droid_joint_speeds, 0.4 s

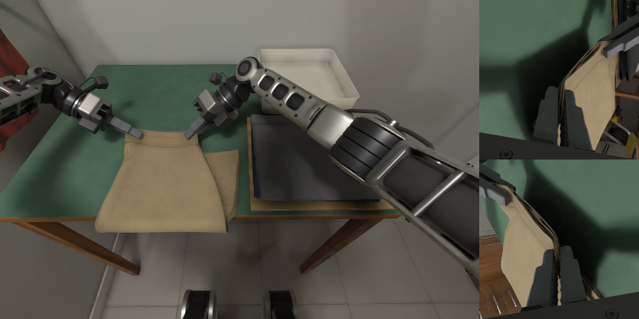R joints 62 -3 -58 42 97 -76 -9, 499 124 823, -26 73 -63, 50 -46 -73, 5. L joints 68 48 -82 52 -43 85 144, 498 264 824, -14 -79 -59, -43 -49 76, 5. Torso joints 355. Base. Head 0 53. Camera 115 0 1220, 61 0 -79, 0 -100 0

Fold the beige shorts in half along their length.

[0.10, -0.16, 0.03, -0.42, 0.05, -0.09, -0.07, 1.00, 0.04, -0.16, -0.04, -0.27, -0.02, 0.12, 0.09, 0.96, 0.000, 0.000, 0.000, 0.000, 0.00, 0.00]
